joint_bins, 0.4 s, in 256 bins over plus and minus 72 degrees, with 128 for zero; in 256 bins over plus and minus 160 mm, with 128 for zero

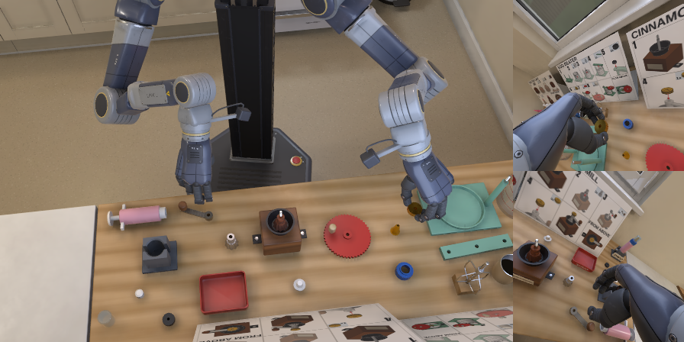R joints 16 44 -62 109 12 -103 51, 466 -34 961, 0 0 -100, 100 3 0, 32, tips 15 23 124, 24 70 125, 6 70 125, -10 42 64, -22 40 58. L joints 57 64 -54 95 27 -104 50, 523 411 1043, 0 0 -100, -71 -71 0, 21, tips 15 -29 124, 24 -65 125, 6 -65 125, -11 -43 56, -22 -42 51. Torso joints 596. Base. Camera 995 148 1929, -51 -6 -85, -9 100 -2

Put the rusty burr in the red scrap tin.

101 146 137 106 137 131 131 84 128 128 128 128 128 128 128 128 128 128 127 129 128 127 129 128 128 128 128 128 128 128 14 128 128 128 128 128 128 128 128 128 128 128 128 128 128 128 127 128 128 128
